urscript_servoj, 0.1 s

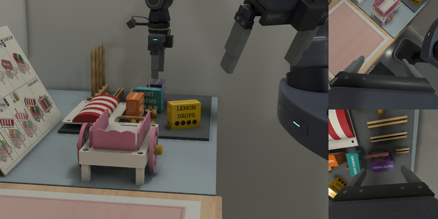R joints 20 37 -20 86 -6 48 -19, 451 -478 113, 0 0 -100, -22 -98 0, 102. L joints 37 2 -3 97 12 74 -107, 356 403 315, 22 -41 -89, -88 -47 0, 110. Torso joints 564. Base. Camera 546 1111 444, -7 -96 -28, -100 7 2
servoj([0.3486, 0.6408, -0.3433, 1.4946, -0.1091, 0.8305, -0.3250]) # right
rq_move(18) # right
servoj([0.6484, 0.0416, -0.0567, 1.6955, 0.2175, 1.2932, -1.8725]) # left
rq_move(0) # left
set_torso([0.564])
set_base([0.000, 0.000, 0.0000])

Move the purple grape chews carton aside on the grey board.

servoj([0.3462, 0.6861, -0.3608, 1.5013, -0.0923, 0.7803, -0.3385]) # right
set_base([0.000, 0.000, 0.0001])
